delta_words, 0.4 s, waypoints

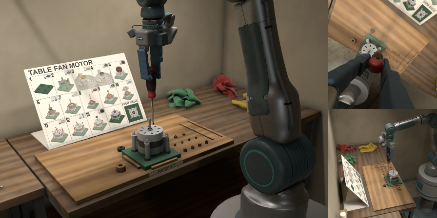R -36 306 1138, 1 100 1, 60 -1 80, 31. Base. Camera 579, -1 35 94, 100 2 0

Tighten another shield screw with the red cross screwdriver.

R left 12 up 9 away 2 ccw 46 close 9 B500500500
